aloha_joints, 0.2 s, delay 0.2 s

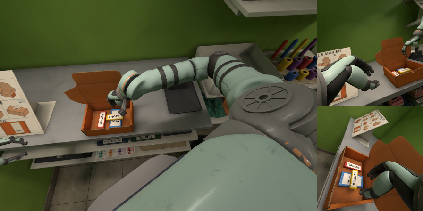R joints 48 49 -64 120 56 -79 78, 416 -95 1020, 0 0 -100, 90 44 0, 36, tips 13 15 104, 18 64 105, 3 63 105. L joints 7 54 -14 100 127 -50 -14, 427 244 1050, 0 -71 -71, -85 37 -38, 22, tips 13 -22 105, 18 -56 105, 4 -57 105. Torso joints 405. Base. Head -35 56. Camera 55 -41 1525, 45 -32 -83, -58 -81 1
[0.117, 0.943, -0.247, 1.741, 2.216, -0.872, -0.250, 0.27, 0.013, -0.022, 0.105, 0.018, -0.056, 0.105, 0.004, -0.057, 0.105, 0.836, 0.854, -1.110, 2.087, 0.971, -1.383, 1.366, 0.44, 0.013, 0.015, 0.104, 0.018, 0.064, 0.105, 0.003, 0.063, 0.105, 0.405, 0.000, 0.000, 0.000, -0.618, 0.980]

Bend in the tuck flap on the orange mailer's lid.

[0.115, 0.942, -0.243, 1.735, 2.225, -0.879, -0.257, 0.27, 0.013, -0.022, 0.105, 0.018, -0.056, 0.105, 0.004, -0.057, 0.105, 0.840, 0.846, -1.112, 2.086, 0.974, -1.399, 1.379, 0.45, 0.013, 0.016, 0.105, 0.018, 0.064, 0.105, 0.003, 0.064, 0.105, 0.405, 0.000, 0.007, -0.018, -0.618, 0.980]
